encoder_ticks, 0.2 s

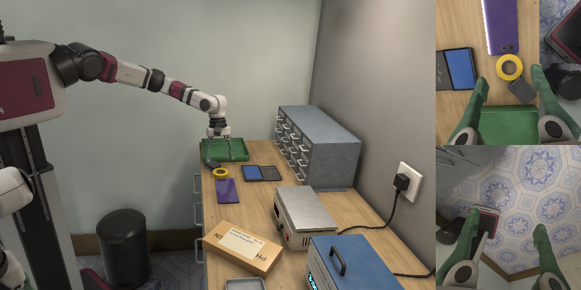R joints 53 7 64 12 -115 14, 562 -211 165, 0 0 -100, 0 -100 0, 100. L joints -13 70 85 83 -65 -48, 313 564 69, 23 -16 -96, -58 -81 -1, 80. Torso joints 789. Camera 967 -222 589, -59 69 -41, 76 65 0
2656,2126,2780,2185,737,2203,100,1905,2843,3020,2995,1308,1503,80,789

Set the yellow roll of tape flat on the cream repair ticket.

2656,2125,2781,2184,736,2203,100,1906,2841,3024,2989,1306,1508,80,789
